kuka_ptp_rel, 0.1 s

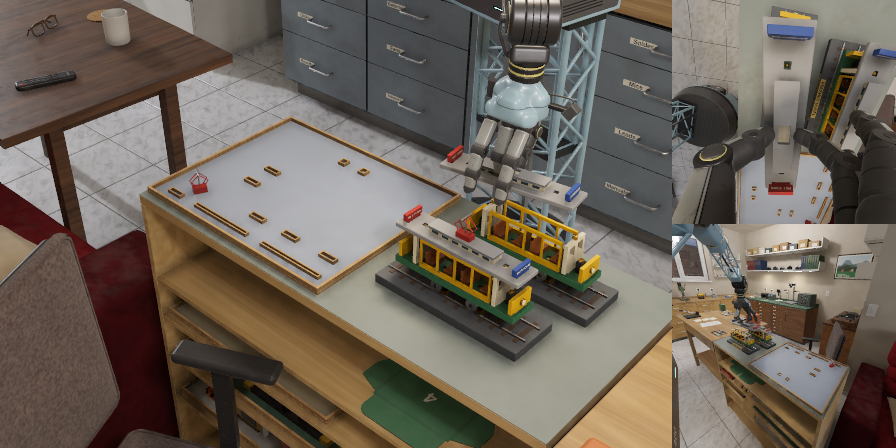R joints -51 47 0 77 -2 56 34, 569 614 1085, 2 -2 -100, 95 31 1, 23, tips 0 -24 175, 30 94 176, 0 22 177, -30 94 176. Torso joints 633. Camera 1609 1631 1957, -45 -69 -57, -83 56 -2

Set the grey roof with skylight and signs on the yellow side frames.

PTP_REL {A1 -0.62, A2 1.36, A3 -0.07, A4 -1.57, A5 0.10, A6 0.53, A7 1.22}
GRIP(8.3)
